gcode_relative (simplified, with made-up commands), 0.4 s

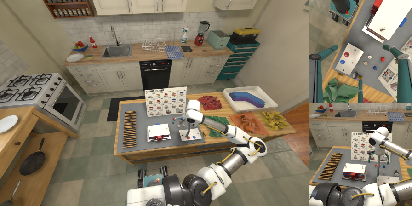R 432 -303 174, 1 0 -100, 100 0 1, 163, tips 0 -87 199, 76 44 200, -76 44 200. Base. Camera 87 -21 1001, 60 -6 -80, -11 -99 -1

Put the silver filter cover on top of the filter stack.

G91 G1 X0.0 Y0.0 Z0.0 A0.0 B0.0 C0.0 S162.1
M100 (base) -4.3 -73.3 0.0
